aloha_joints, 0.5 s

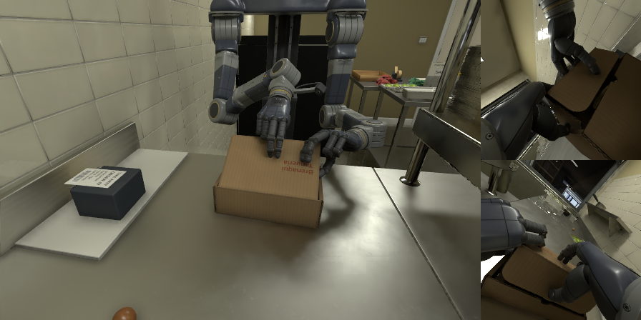R joints -10 30 -40 97 -26 -88 52, 523 11 132, 31 -4 -95, 94 -12 32, 63, tips 14 6 124, 24 84 125, 6 84 125, -10 40 65, -22 39 59. L joints 15 9 -4 86 89 -55 -101, 560 103 114, 69 -46 -56, -27 57 -78, 49, tips 13 -19 124, 24 -83 125, 7 -84 125, -10 -41 65, -21 -39 58. Torso joints 691. Base. Camera 1100 18 404, -87 -15 -46, -17 99 0
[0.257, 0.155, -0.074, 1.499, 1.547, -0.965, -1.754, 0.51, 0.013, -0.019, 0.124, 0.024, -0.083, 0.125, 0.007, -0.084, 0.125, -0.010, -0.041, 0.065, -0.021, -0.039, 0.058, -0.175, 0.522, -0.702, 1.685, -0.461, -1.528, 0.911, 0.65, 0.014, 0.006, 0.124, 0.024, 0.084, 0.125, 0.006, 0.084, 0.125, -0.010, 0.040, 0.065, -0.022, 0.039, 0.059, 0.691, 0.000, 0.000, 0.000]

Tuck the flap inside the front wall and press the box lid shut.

[0.256, 0.156, -0.075, 1.487, 1.549, -0.964, -1.758, 0.63, 0.015, -0.008, 0.124, 0.024, -0.082, 0.125, 0.007, -0.083, 0.125, -0.010, -0.041, 0.065, -0.021, -0.039, 0.058, -0.148, 0.496, -0.711, 1.684, -0.464, -1.462, 0.895, 0.45, 0.015, 0.016, 0.124, 0.024, 0.080, 0.125, 0.006, 0.080, 0.125, -0.010, 0.041, 0.061, -0.021, 0.040, 0.056, 0.690, 0.000, 0.000, 0.000]
